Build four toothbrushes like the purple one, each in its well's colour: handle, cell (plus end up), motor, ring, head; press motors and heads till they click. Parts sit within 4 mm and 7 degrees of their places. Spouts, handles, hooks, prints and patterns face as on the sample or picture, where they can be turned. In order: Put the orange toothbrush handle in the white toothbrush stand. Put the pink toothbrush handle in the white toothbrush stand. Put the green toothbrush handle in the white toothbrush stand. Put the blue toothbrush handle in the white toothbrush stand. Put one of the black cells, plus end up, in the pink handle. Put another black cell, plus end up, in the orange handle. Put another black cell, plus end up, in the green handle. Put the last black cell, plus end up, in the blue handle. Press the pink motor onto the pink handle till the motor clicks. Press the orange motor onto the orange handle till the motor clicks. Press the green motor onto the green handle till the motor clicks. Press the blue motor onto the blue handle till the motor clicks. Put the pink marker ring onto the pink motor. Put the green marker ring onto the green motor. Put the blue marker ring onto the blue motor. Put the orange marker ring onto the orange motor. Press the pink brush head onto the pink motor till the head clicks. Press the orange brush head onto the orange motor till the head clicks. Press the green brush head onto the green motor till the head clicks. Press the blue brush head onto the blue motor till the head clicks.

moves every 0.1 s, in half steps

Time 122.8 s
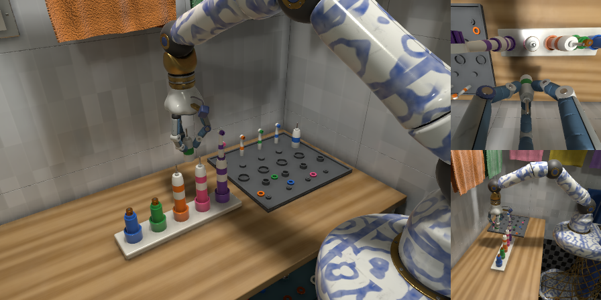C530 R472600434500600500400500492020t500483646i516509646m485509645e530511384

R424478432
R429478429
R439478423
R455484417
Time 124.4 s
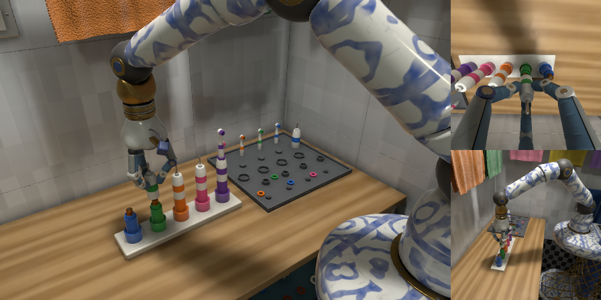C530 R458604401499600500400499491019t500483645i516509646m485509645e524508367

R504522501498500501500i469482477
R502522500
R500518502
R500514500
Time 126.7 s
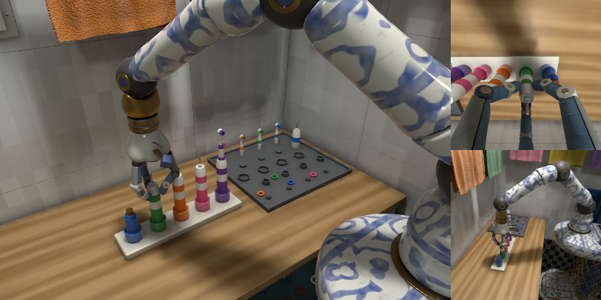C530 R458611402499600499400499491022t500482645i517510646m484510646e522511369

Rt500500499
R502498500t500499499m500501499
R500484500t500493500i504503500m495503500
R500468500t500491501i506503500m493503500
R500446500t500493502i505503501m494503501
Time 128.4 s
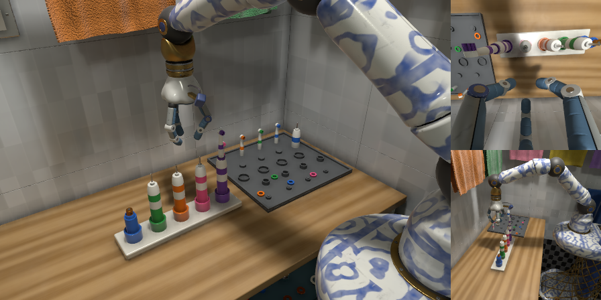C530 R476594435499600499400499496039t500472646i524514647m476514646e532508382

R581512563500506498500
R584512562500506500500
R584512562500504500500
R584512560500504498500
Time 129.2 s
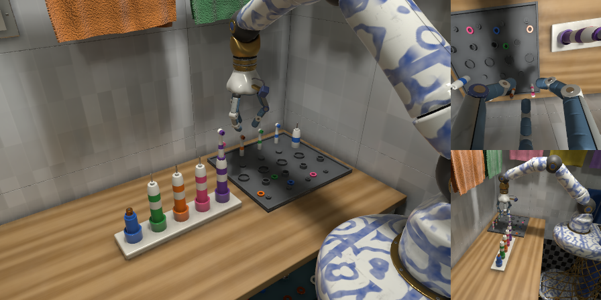C530 R510599461499600499400499504039t500472646i524514647m476514646e547508395

R585514558500504498500
R584512560500506498500
R584512560
R584512562502504500500
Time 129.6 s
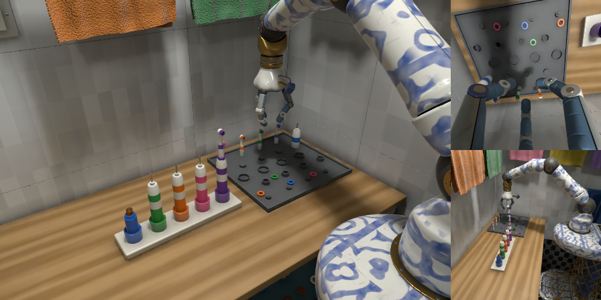C530 R531602476500600499400500507039t500472646i524514647m476514646e554512403

R584514562502504500500
R578514567500504500500
R571518571500504498500
R557524570
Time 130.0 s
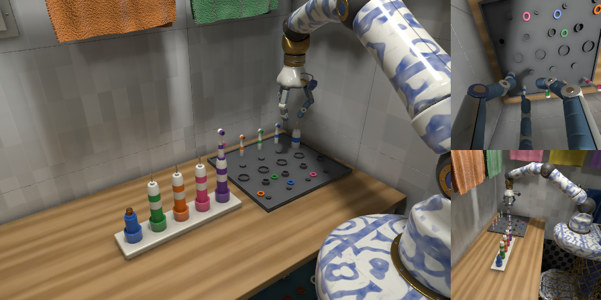C530 R548606490500600499401500510039t500472646i524514647m476514646e562523414

R542528562502502500500
R526532544
R513530524
R504516509
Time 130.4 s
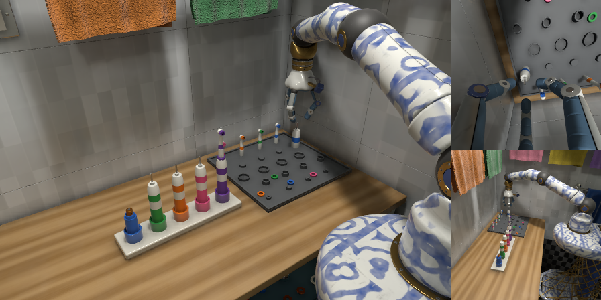C530 R554612500500600499401500511039t500472646i524514647m476514646e566537421

hold
hold
hold
R500512500
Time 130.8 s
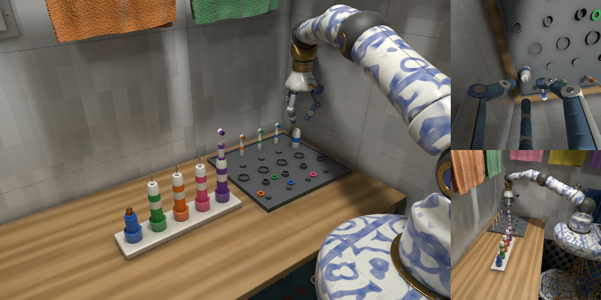C530 R555613501500600500401500511039t500472646i524514647m476514646e566537421

R500524500
R500534500500500498500
R500540498
R502542499
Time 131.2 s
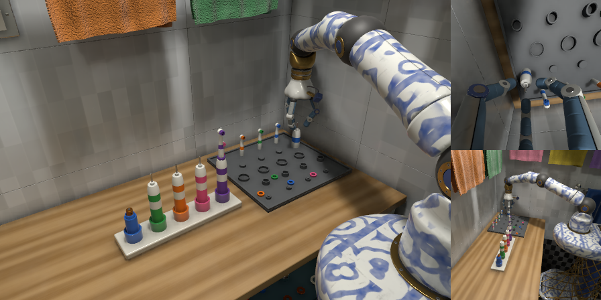C530 R555620501500600500401500511039t500472646i524514647m476514646e566540422

R502542500
R500536500
R500528500
R500516500
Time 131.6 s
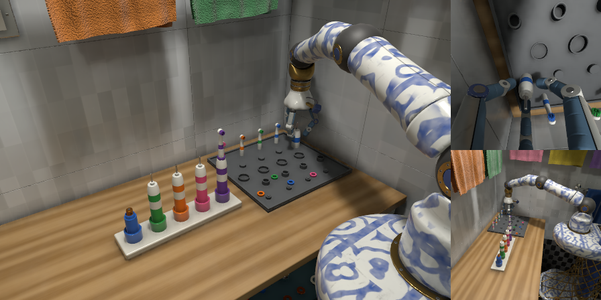C530 R555628501500600500401500511039t500472646i524514647m476514646e566543423

hold
hold
Rt500502500i498498500m502499500
Rt500505500i496497500m504498500
Ri496497500m504498500
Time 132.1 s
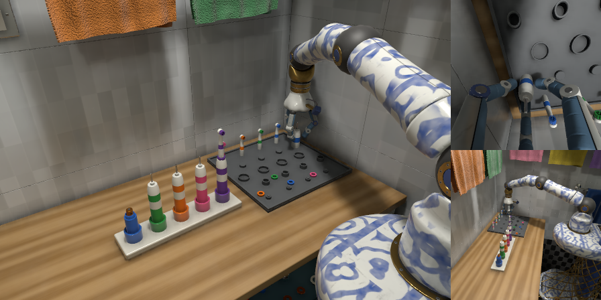C530 R555628501500600500401500511034t500476646i522512647m478513646e566544423

Rt500505500i495498500m504498500
Rt500505500i495498500m504498500
Rt500505500i495498500m504497500
Rt500505500i495497500m504497500
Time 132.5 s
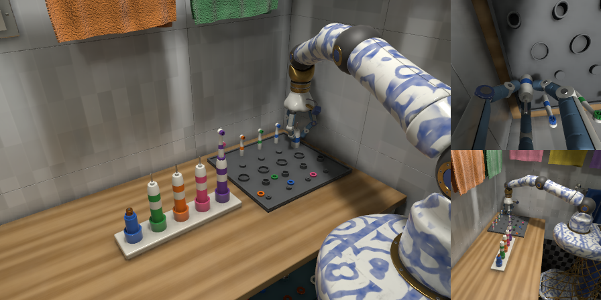C530 R555628501500600500401500511024t500481647i517511647m482510647e566544423

Rt500499500i500499500m504497500
Rt500506497i492495495m507496496
Rt500518490i477486485m521488486
Rt500524487i472484480m526485481
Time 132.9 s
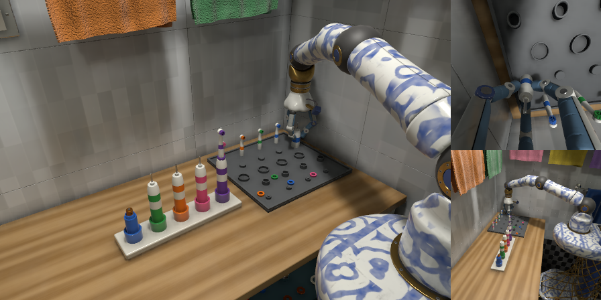C530 R555628501500600500401500511020t500482646i516509646m485509645e566544423

Ri473484482m525486483
R500498500t500522488m524486484
R500484500
R499466496
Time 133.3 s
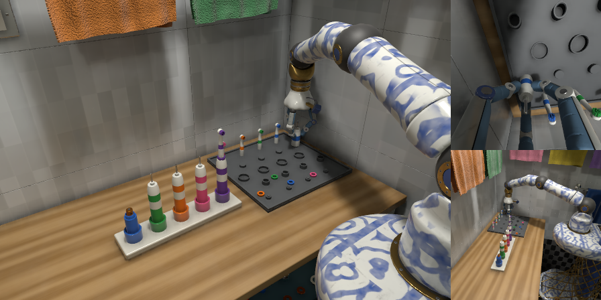C530 R555626501500600500401500511020t500482646i516510646m485509645e566543423

R490450481e484448480
R479444462
R457450442t500523487i472483480m526485482
R440462427500498500500t500525485i469481476m529483478
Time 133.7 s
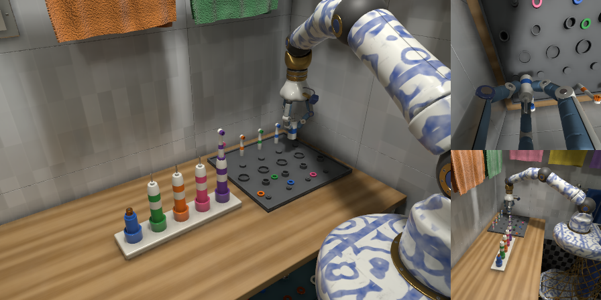C530 R548616491500600501401500511020t500482646i516510646m485509645e561528417

R426472424500496500500t500528483i466479473m532481475
R417480428498496500500t500529481i465479470m533481473
R413484433498496500500t500527484i467480474m530482477
R413484435498496500500t500524486i470481478m527484480
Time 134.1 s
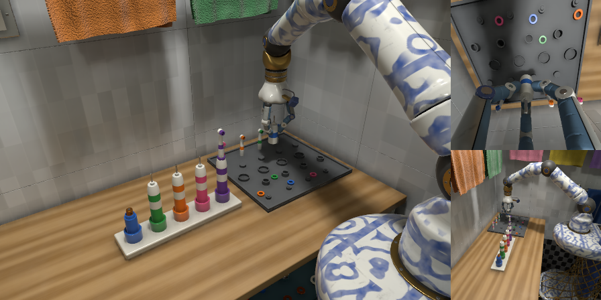C530 R530611475500600501400500508019t500483646i515510646m485509645e553516406

R411484435498496500500t500522487i473482480m525485482
R410484439500496502500t500521489i474483482m524486484
R410484439500496502500
R410484439498496500500
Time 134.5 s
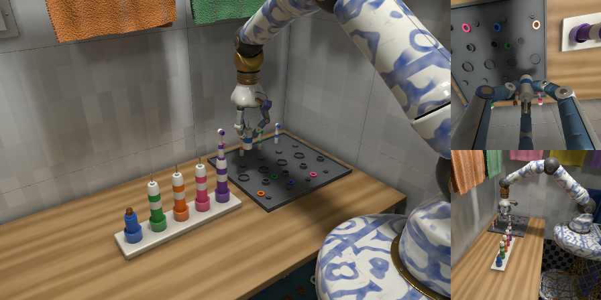C530 R510608461500600501400500505020t500482646i516509646m485509645e545511397

R410486439498494500500e458496463
R410486439500494500500
R411484437500496500500
R411484437500496502500
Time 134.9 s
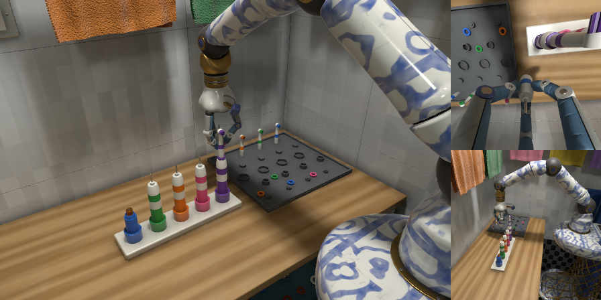C530 R490605447500600500400500501020t500482646i516509646m485509645e536510389

R410484439500494502500
R412486437500494500500
R413486435500496500500
R411484433500496500500
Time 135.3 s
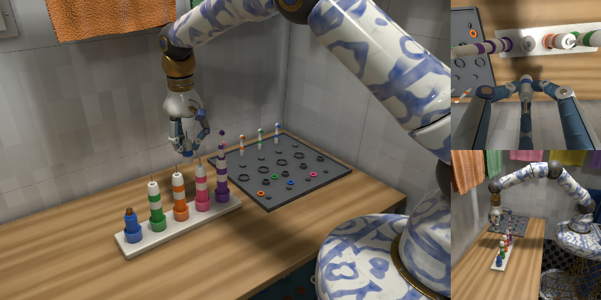C530 R471602433500600501400500498020t500482646i516509646m485509645e529512382

R414484431500496500500
R417486428500496502500
R422486425500496502500
R425484422500496500500
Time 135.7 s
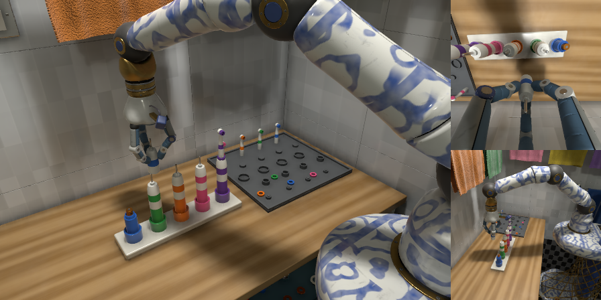C530 R453598417500600501400500495020t500482646i516509646m485509645e521516376

R434488416500496500500
R446494410500496502500
R472506413
R494516424498498500500
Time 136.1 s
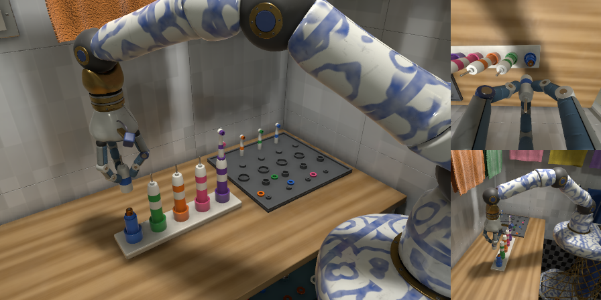C530 R444599398500600501400500492020t500482646i516509646m485509645e516517367

R504524450
R506528475i474483482m523486484e498494481
R506520493
hold
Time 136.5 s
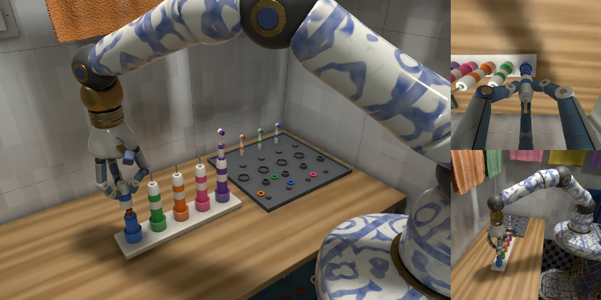C530 R445603393501600500400501492020t500482646i516509646m485509645e516515363

hold
hold
R502508500t500524486i472481479m526485482
R502518500498500500500t501525485i471480477m527484480
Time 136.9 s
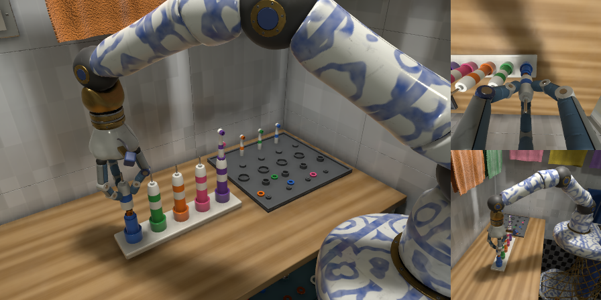C530 R446604393501600500400501492019t500482646i516509646m485509645e516516363

R502522500i470480477
R502520500499500498500m527483480
R502514500
R500512500
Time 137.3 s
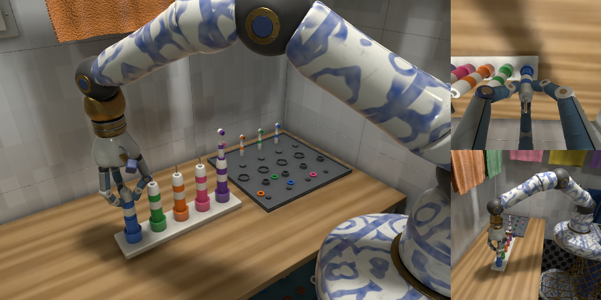C530 R446609393502600499400502492019t500482646i516509646m485509645e515518364

R500512500
R500512500
R500514500
R500516500
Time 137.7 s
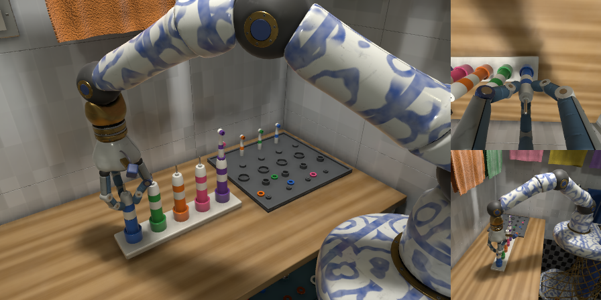C530 R446611393502600499400501492019t500483646i516509646m485509645e514519364

R500524500t501528482i467478472m531481475
R500530500500500500500t501531479i464476467m534480471
R502530500t500534477i460477463m538478465
hold
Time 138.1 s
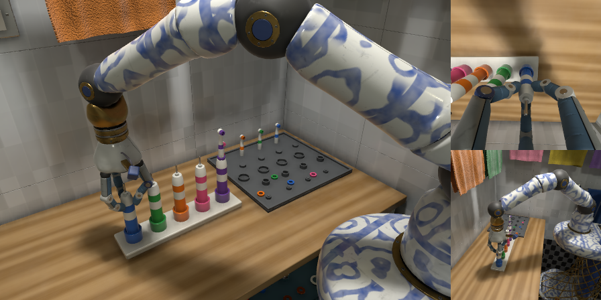C530 R446611393501600499400501492019t500483645i515509645m486509644e514519364

hold
R500520500
R500512500
R500506500
R500500500t500526484i468481475m530482476
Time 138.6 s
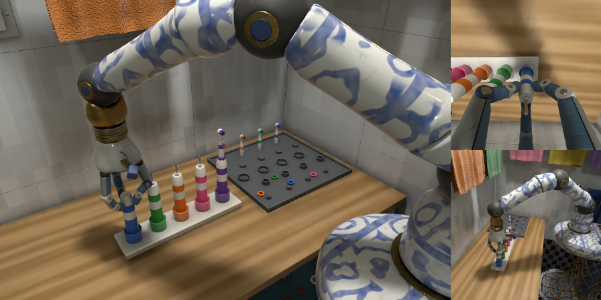C530 R446611393501600499400501492019t500483645i515510645m486509644e514519364

Rt500509496i487493494m512493494
Rt500499500i500500501m501500500
R502500500t500499500i501500500m499500500
Rt500499500i501501500m499501500
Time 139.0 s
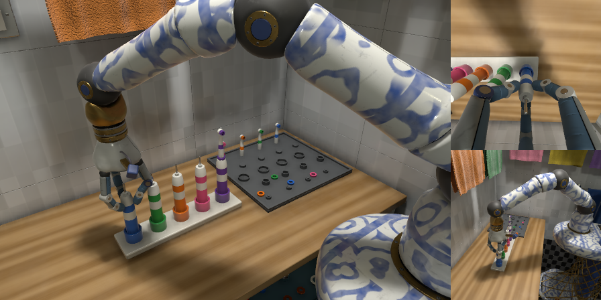C530 R446611393501600499400501492023t500480646i517510646m484510645e514519364

Rt500499499
Ri500500499
Rm500500499
R500498500t500498500i501501499m498501499
R500486500t500495501i506503500m494503500
R500470500t500494501m494504501
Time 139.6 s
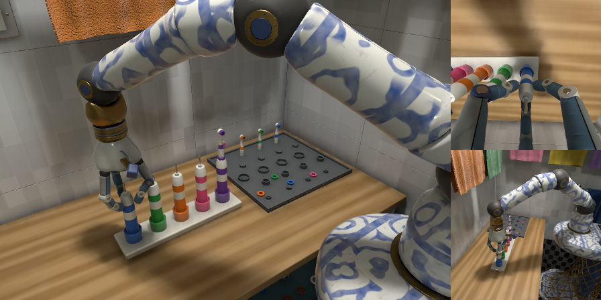C530 R446610393502600499400501492029t500477645i519512645m481511645e515518364

R500450500t500495501i505502501m495503502
R500438500t500497501
R500442500
R505458503m499500500
